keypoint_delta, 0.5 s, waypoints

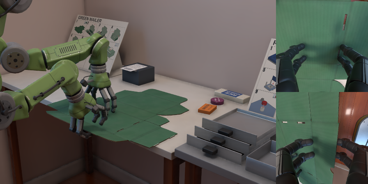R -159 578 1276, 30 90 32, -61 43 -66, 39, tips 18 -27 130, 18 29 132, -18 29 131, -18 -26 131. L -153 576 1479, 1 100 0, -73 1 68, 88, tips 19 53 147, 18 -51 147, -18 -51 147, -18 52 147. Base. Camera 1373, 0 33 95, 100 1 0

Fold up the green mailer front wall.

R565448570445540443457501456t500500500i500496498m500496498r500500500 L498515499501499498494501504t499498500i500497501m500499500r500498500 B500500500
